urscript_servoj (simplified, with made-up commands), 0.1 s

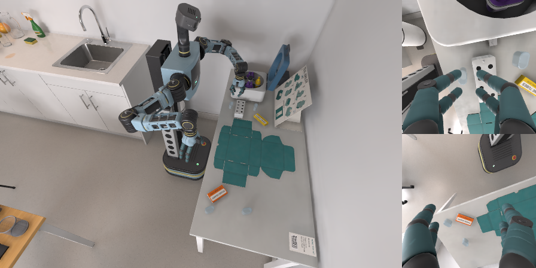R joints 99 128 -81 133 -83 106 115, 218 -472 271, 0 0 -100, 34 94 0, 112, tips 19 -66 131, 19 66 131, -19 66 131, -19 -66 131. L joints 52 56 -65 125 -111 96 53, 375 189 123, 0 1 -100, 98 -18 0, 25, tips 19 20 131, 19 -21 131, -19 -20 131, -19 21 131. Torso joints 715. Base. Camera 403 -987 1094, -16 59 -79, 97 25 -1
right: servoj([1.7315, 2.2370, -1.4065, 2.3176, -1.4455, 1.8485, 2.0116])
right: rq_move(0)
right: set_thumb([0.019, -0.066, 0.131])
right: set_index([0.019, 0.066, 0.131])
right: set_middle([-0.019, 0.066, 0.131])
right: set_ring([-0.019, -0.066, 0.131])
left: servoj([0.9114, 0.9721, -1.1388, 2.1828, -1.9408, 1.6737, 0.9336])
left: rq_move(198)
left: set_thumb([0.019, 0.020, 0.131])
left: set_index([0.019, -0.021, 0.131])
left: set_middle([-0.019, -0.020, 0.131])
left: set_ring([-0.019, 0.021, 0.131])
set_torso([0.715])
set_base([0.000, 0.000, 0.0000])

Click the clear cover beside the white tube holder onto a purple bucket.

left: servoj([0.8245, 0.9121, -1.2238, 2.1989, -2.0850, 1.6079, 1.0436])
left: set_thumb([0.019, 0.021, 0.131])
left: set_index([0.019, -0.020, 0.131])
set_base([0.000, 0.000, -0.0001])
